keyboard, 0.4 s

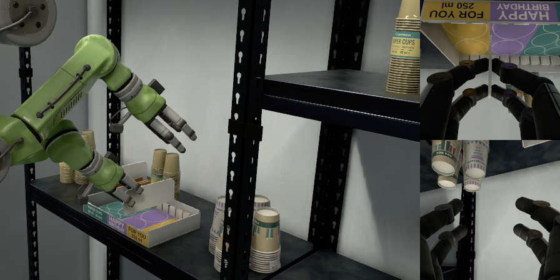R -57 262 1030, 64 69 33, -46 0 89, 60, tips 18 -38 147, 18 38 147, -18 38 147, -18 -38 147. L -172 440 1113, 51 67 54, -72 -1 69, 0, tips 18 6 145, 18 -7 146, -18 -6 146, -18 6 146. Base. Camera 1215, 1 25 97, 100 -5 0

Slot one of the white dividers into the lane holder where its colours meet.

L> d8 f15 w9 k1 l1
